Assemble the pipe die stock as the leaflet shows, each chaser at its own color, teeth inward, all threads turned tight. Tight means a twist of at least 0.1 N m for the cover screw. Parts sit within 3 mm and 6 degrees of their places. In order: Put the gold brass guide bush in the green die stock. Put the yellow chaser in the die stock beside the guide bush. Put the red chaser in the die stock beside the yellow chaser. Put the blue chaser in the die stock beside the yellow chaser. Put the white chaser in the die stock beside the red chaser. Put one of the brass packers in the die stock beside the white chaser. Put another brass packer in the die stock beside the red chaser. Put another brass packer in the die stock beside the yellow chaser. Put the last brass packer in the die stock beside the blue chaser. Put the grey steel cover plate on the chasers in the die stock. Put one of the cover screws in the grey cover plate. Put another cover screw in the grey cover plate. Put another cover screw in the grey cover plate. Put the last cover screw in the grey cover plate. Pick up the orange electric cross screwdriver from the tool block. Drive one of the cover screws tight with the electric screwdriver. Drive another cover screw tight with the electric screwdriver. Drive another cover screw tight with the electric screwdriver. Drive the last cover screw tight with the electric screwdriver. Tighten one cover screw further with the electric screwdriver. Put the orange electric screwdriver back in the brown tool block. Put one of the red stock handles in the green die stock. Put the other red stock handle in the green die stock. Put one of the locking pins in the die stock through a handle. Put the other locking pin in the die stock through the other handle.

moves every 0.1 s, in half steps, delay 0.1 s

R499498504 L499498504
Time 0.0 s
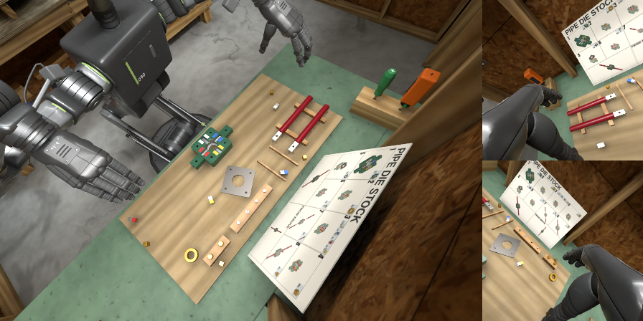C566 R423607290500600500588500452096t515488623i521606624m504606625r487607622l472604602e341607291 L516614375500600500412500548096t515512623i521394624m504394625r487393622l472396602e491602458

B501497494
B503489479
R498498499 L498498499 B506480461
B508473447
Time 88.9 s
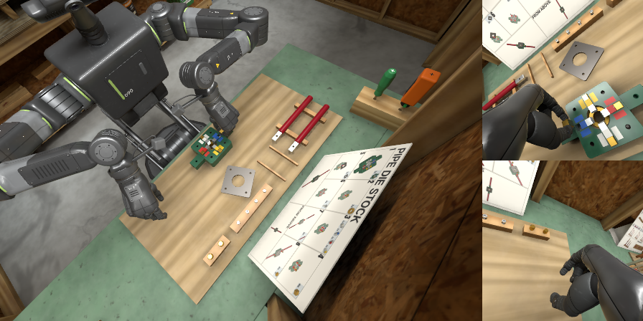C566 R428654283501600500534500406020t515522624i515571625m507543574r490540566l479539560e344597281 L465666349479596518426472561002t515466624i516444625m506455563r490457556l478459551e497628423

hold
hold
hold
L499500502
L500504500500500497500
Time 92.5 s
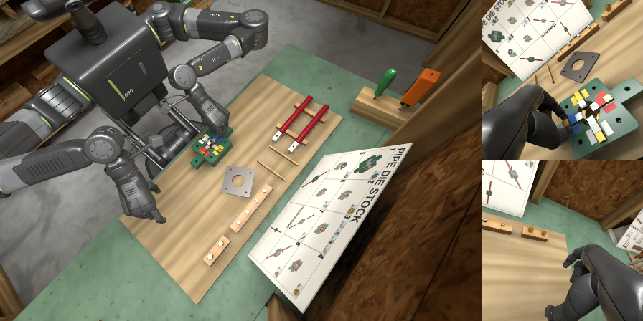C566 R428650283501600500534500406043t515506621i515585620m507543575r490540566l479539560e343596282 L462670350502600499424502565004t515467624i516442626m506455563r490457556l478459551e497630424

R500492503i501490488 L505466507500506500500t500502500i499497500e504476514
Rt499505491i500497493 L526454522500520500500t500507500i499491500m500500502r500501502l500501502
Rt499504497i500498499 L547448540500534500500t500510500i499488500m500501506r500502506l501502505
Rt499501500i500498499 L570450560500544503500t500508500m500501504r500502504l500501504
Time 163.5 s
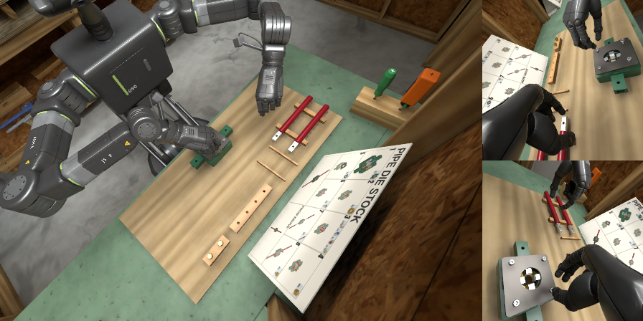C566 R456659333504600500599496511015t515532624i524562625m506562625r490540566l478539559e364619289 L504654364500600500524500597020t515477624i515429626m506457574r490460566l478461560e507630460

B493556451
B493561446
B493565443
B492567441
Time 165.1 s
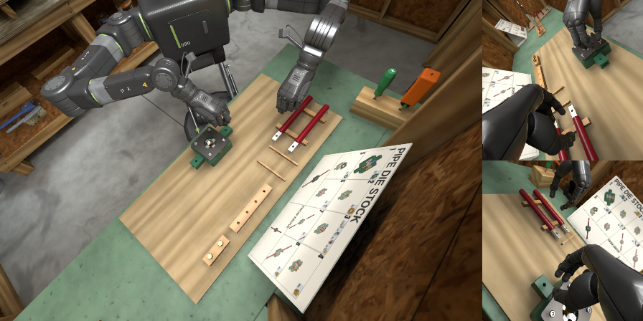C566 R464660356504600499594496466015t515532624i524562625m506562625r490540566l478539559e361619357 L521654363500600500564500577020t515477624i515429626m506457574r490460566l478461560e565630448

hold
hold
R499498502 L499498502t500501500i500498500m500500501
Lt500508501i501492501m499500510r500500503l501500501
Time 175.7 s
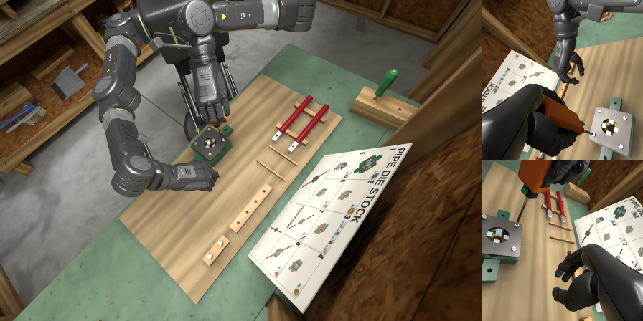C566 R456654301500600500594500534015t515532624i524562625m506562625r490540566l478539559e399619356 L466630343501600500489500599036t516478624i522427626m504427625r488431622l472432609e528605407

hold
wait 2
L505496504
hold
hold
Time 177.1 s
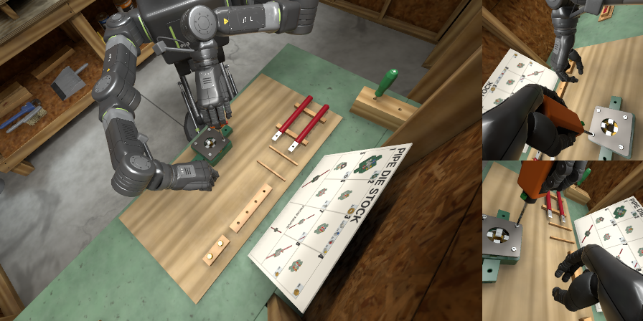C566 R456654301500600500594500534015t515532624i524562625m506562625r490540566l478539559e399619356 L466633343500600499489501599036t516478624i522427626m504427625r488431621l472432609e529607407

hold
L502518501
Lt501460484i498525492r501505499
hold
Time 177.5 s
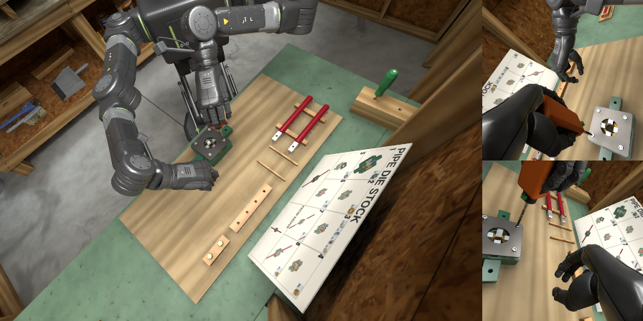C566 R456655301500600500594500534015t515532624i524562625m506562625r490540566l478539559e400619356 L466633342500600499489501599036t516478624i522428626m504427625r488431621l472432609e529608407

hold
hold
hold
L502516504
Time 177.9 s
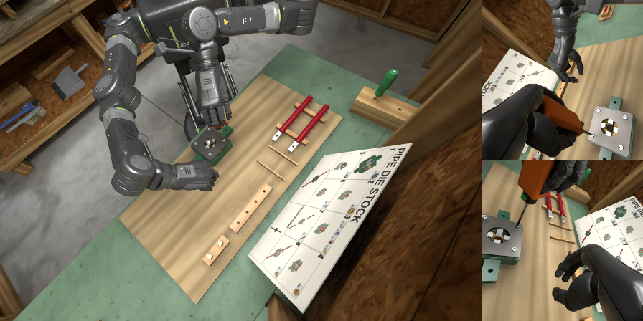C566 R456655301500600500594500534015t515532624i524562625m506562625r490540566l478539559e400619356 L466633342500600499489501599036t515478624i521428625m504427625r488431621l472432609e529608407

hold
hold
L500516503
hold
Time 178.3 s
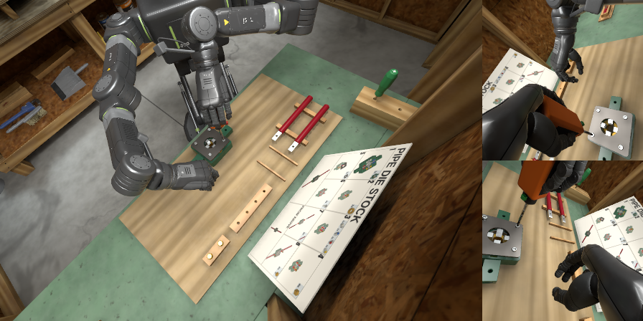C566 R456654301500600500594500534015t515532624i524562625m506562625r490540566l478539559e400619356 L466633342500600499489501599036t516478624i521428625m504427625r488431621l472432609e529608407

L500516503
hold
L502516504
hold
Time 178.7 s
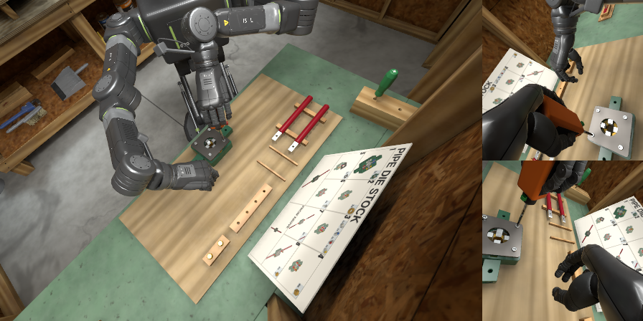C566 R456654301500600500594500534015t515532624i524562625m506562625r490540566l478539559e400619356 L466634342500600499489501599036t516478624i521428625m504427625r488431621l472432609e529608407

L502516504
L500516503
hold
L500506503
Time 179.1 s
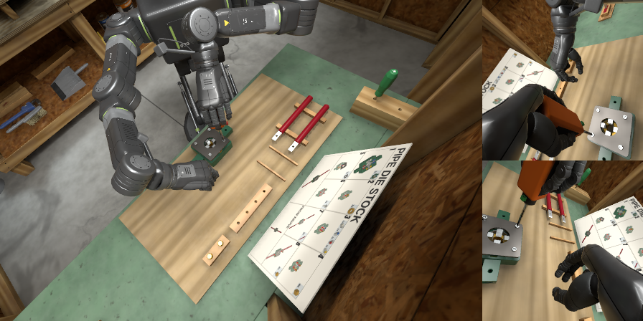C566 R456654301500600500594500534015t515532624i524562625m506562625r490540566l478539559e400619356 L466634342500600499489501599036t515478624i521428625m504427625r488431621l472432609e529608407

L500496503
L500490503
L500486503
hold
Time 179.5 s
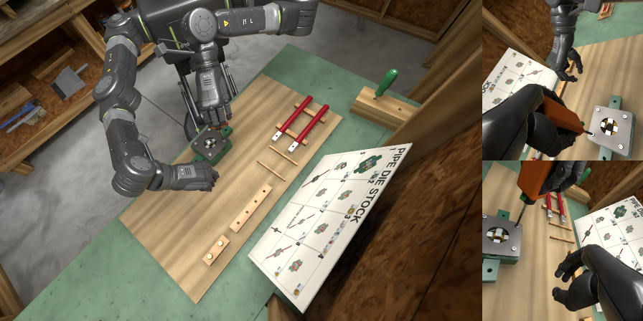C566 R456655301500600500594500534015t515532624i524562625m506562625r490540566l478539559e399619356 L466633342500600500489500599036t515478624i521428625m504427625r488431622l472432609e529608407

L500488506
hold
hold
hold
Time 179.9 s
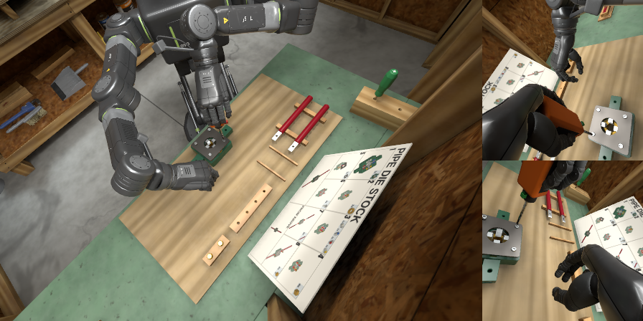C566 R456654301500600500594500534015t515532624i524562625m506562625r490540566l478539559e399619356 L466632343500600500489500599036t515478624i521428625m504427625r488431622l472432609e529607407

L487484500
L469474500e471478491
L438472499
L415482498498500499500
L405492495
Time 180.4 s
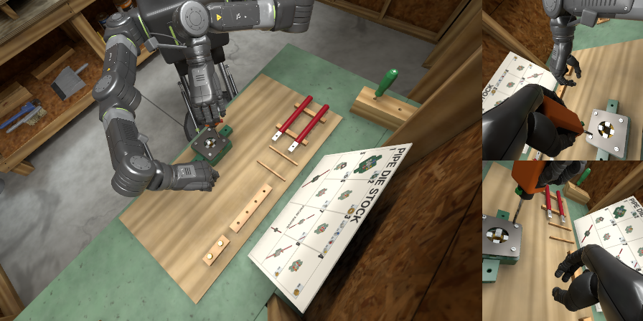C566 R456654301500600500594500534015t515532624i524562625m506562625r490540566l478539559e400619356 L459629342500600500489500599036t515478624i521428625m504427625r488431622l472432609e520603404

L413496494
L434502497
L457506501
L482504503
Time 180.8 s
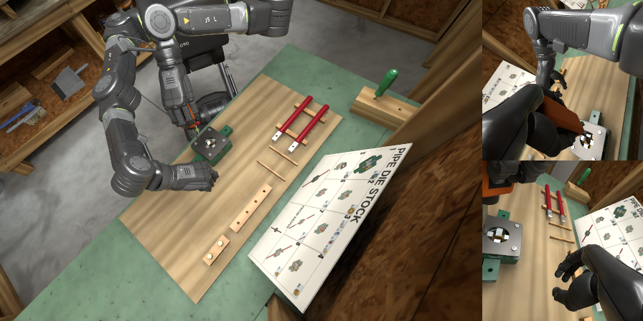C566 R456655301500600500594500534015t515532624i524562625m506562625r490540566l478539559e400619356 L443629341501600500489500599036t515478624i521428625m504427625r488431622l472432609e508602400

L495500503
hold
hold
L499502502
L497510503
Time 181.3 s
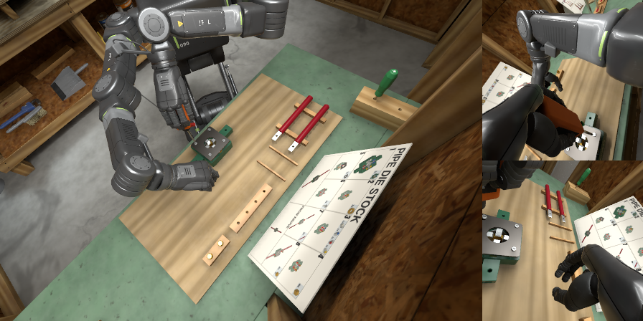C566 R456654301500600500594500534015t515532624i524562625m506562625r490540566l478539559e400619356 L442630341501600499489501599036t515478624i521428625m504427625r488431622l472432609e508602399

L497514503t500460484i499524492r501506498
L500514503e501504498
L502516501
L503516503
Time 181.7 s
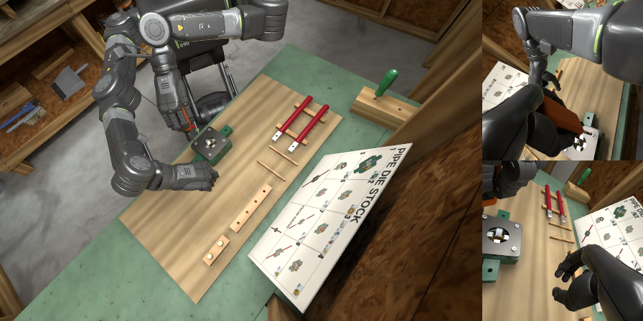C566 R456654301500600500594500534015t515532624i524562625m506562625r490540566l478539559e399619356 L441633340501600499489501599036t514478624i520428625m504427625r488430621l472432609e508603399

L502518504
hold
L502516501501502498500
hold
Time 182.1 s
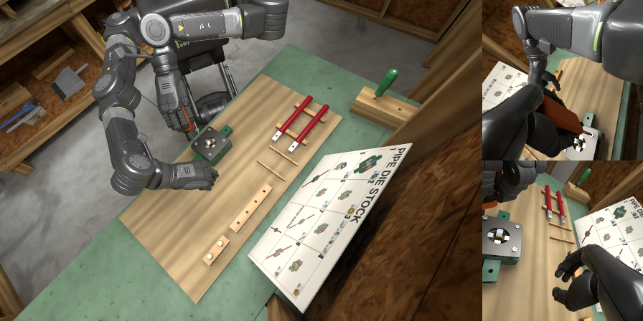C566 R456654301500600500594500534015t515532624i524562625m506562625r490540566l478539559e400619356 L441633341501600498489502599036t514478624i520428625m504427625r488430621l472432609e508604399

L502518501
Lt503460484r501505499
hold
L503516503503502500500
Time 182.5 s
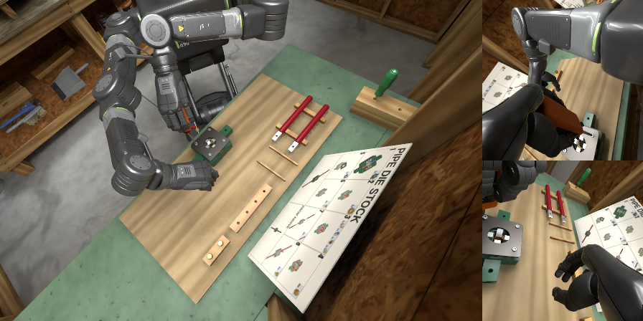C566 R456654301500600500594500534015t515532624i524562625m506562625r490540566l478539559e400619356 L441633340501600498490502599036t514478624i520428625m504427625r488430621l472432609e508604399

hold
L503516503
hold
hold
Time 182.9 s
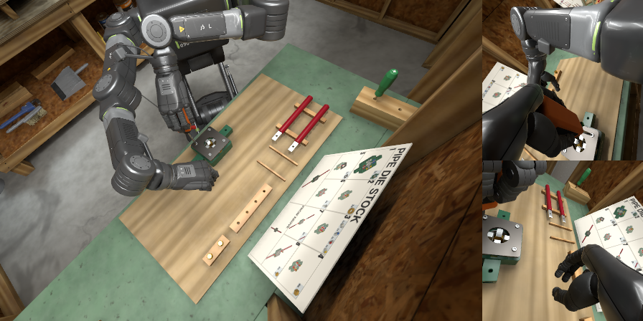C566 R456654301500600500594500534015t515532624i524562625m506562625r490540566l478539559e400619356 L441633340501600499491501600036t514478624i520428625m504427625r488430621l472432609e509604399

L503516503500502500500
hold
L503516503
L500516503503502500500
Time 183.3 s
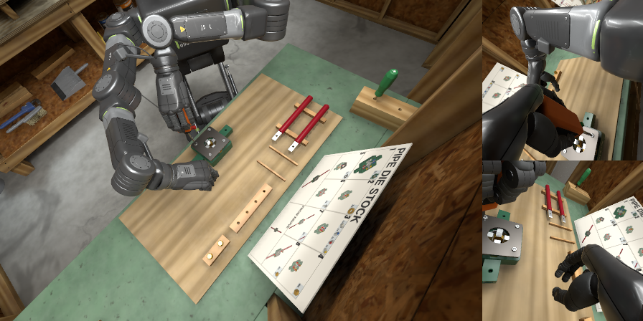C566 R456654301500600500594500534015t515532624i524562625m506562625r490540566l478539559e400619356 L441634340501600498492502600036t514478624i520428625m504427625r488430621l472432609e509604399

hold
hold
hold
L503516503
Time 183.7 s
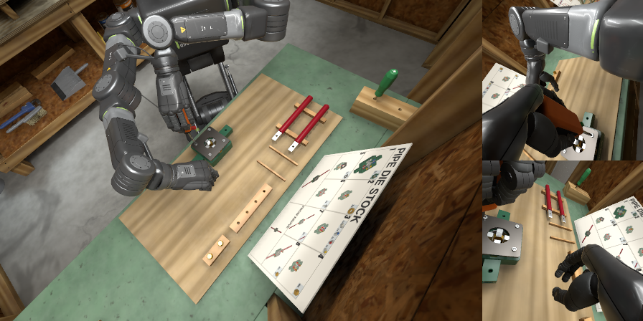C566 R456654301500600500594500534015t515532624i524562625m506562625r490540566l478539559e400619356 L441634340500600499492501600036t514478624i520428625m504427625r488430621l472432609e509604399

L503516503501502498500
hold
hold
Lt504460484m500513496
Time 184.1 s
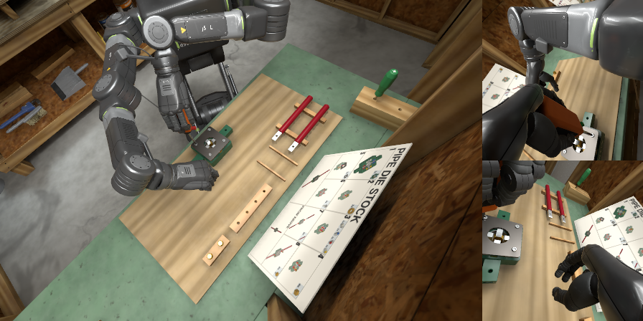C566 R456654301500600500594500534015t515532624i524562625m506562625r490540566l478539559e400619356 L441634340501600499493502600036t514478624i520428625m504427625r488430621l472432609e509605399

hold
L502514504500502500500
hold
hold
